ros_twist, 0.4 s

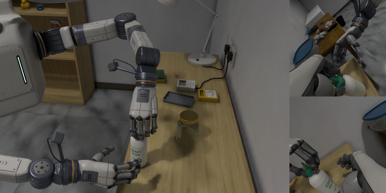R 508 184 104, -29 91 -29, 95 31 1, 82, tips 15 -2 124, 21 96 126, 4 95 125, -13 96 122, -27 93 108. L 486 253 147, 0 1 -100, -72 70 1, 18, tips 15 -28 124, 22 -62 126, 3 -61 126, -12 -54 122, -28 -57 109. Camera 951 -73 642, -67 50 -55, 60 80 0

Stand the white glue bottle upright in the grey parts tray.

right_twist: {linear: {x: 0.017, y: -0.108, z: 0.064}, angular: {x: 0.00, y: 0.00, z: 0.00}}
right_gripper: {position: 0.083}
right_thumb: {thumb_x: 0.000, thumb_y: 0.000, thumb_z: 0.000}
right_index: {index_x: 0.000, index_y: 0.000, index_z: 0.000}
right_middle: {middle_x: 0.000, middle_y: 0.000, middle_z: 0.000}
right_ring: {ring_x: 0.000, ring_y: 0.000, ring_z: 0.000}
right_little: {little_x: 0.000, little_y: 0.000, little_z: 0.000}
left_twist: {linear: {x: -0.084, y: 0.153, z: 0.050}, angular: {x: -0.01, y: -0.01, z: 0.45}}
left_gripper: {position: 0.004}
left_thumb: {thumb_x: 0.000, thumb_y: 0.000, thumb_z: 0.000}
left_index: {index_x: 0.000, index_y: 0.000, index_z: 0.000}
left_middle: {middle_x: 0.000, middle_y: 0.000, middle_z: 0.000}
left_ring: {ring_x: 0.000, ring_y: 0.000, ring_z: 0.000}
left_little: {little_x: 0.000, little_y: 0.000, little_z: 0.000}
